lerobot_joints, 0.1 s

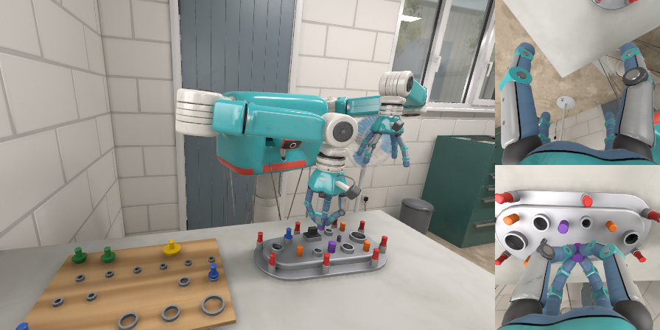R joints 82 49 -75 97 -88 86 36, 471 -178 983, -1 0 -100, -88 -47 1, 10, tips 0 -12 122, 13 0 122, 0 12 123, -11 0 122. L joints 89 46 -63 106 -80 99 -11, 412 122 1092, 0 0 -100, 0 -100 0, 126, tips 0 73 123, 73 0 123, 0 -73 123, -73 0 123. Torso joints 478. Base. Camera 812 -593 1253, -83 49 -27, 50 86 4
{"right_j1.pos": 82.0, "right_j2.pos": 49.5, "right_j3.pos": -75.3, "right_j4.pos": 97.5, "right_j5.pos": -88.4, "right_j6.pos": 85.7, "right_j7.pos": 36.1, "right_grip.pos": 8, "right_thumb_x.pos": 0.0, "right_thumb_y.pos": -11.5, "right_thumb_z.pos": 122.1, "right_index_x.pos": 12.5, "right_index_y.pos": 0.0, "right_index_z.pos": 121.5, "right_middle_x.pos": 0.0, "right_middle_y.pos": 12.2, "right_middle_z.pos": 122.6, "right_ring_x.pos": -11.4, "right_ring_y.pos": 0.0, "right_ring_z.pos": 122.0, "left_j1.pos": 89.4, "left_j2.pos": 46.0, "left_j3.pos": -63.0, "left_j4.pos": 105.7, "left_j5.pos": -80.3, "left_j6.pos": 98.7, "left_j7.pos": -10.7, "left_grip.pos": 100, "left_thumb_x.pos": 0.0, "left_thumb_y.pos": 72.7, "left_thumb_z.pos": 123.1, "left_index_x.pos": 72.8, "left_index_y.pos": 0.0, "left_index_z.pos": 123.1, "left_middle_x.pos": 0.0, "left_middle_y.pos": -72.8, "left_middle_z.pos": 123.1, "left_ring_x.pos": -72.8, "left_ring_y.pos": 0.0, "left_ring_z.pos": 123.1, "t1.pos": 478.1, "forward.pos": 0.0, "left.pos": 0.0, "turn_left.pos": 0.0}

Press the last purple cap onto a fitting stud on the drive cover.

{"right_j1.pos": 83.7, "right_j2.pos": 42.2, "right_j3.pos": -75.8, "right_j4.pos": 93.2, "right_j5.pos": -89.4, "right_j6.pos": 85.9, "right_j7.pos": 38.9, "right_grip.pos": 0, "right_thumb_x.pos": 0.0, "right_thumb_y.pos": 16.5, "right_thumb_z.pos": 100.1, "right_index_x.pos": -24.8, "right_index_y.pos": 0.0, "right_index_z.pos": 87.9, "right_middle_x.pos": 0.0, "right_middle_y.pos": -27.5, "right_middle_z.pos": 85.1, "right_ring_x.pos": 26.2, "right_ring_y.pos": 0.0, "right_ring_z.pos": 86.4, "left_j1.pos": 89.5, "left_j2.pos": 45.9, "left_j3.pos": -63.0, "left_j4.pos": 105.7, "left_j5.pos": -80.3, "left_j6.pos": 98.7, "left_j7.pos": -10.7, "left_grip.pos": 100, "left_thumb_x.pos": 0.0, "left_thumb_y.pos": 72.7, "left_thumb_z.pos": 123.1, "left_index_x.pos": 72.8, "left_index_y.pos": 0.0, "left_index_z.pos": 123.1, "left_middle_x.pos": 0.0, "left_middle_y.pos": -72.8, "left_middle_z.pos": 123.1, "left_ring_x.pos": -72.8, "left_ring_y.pos": 0.0, "left_ring_z.pos": 123.1, "t1.pos": 478.0, "forward.pos": 0.0, "left.pos": 0.0, "turn_left.pos": 0.0}
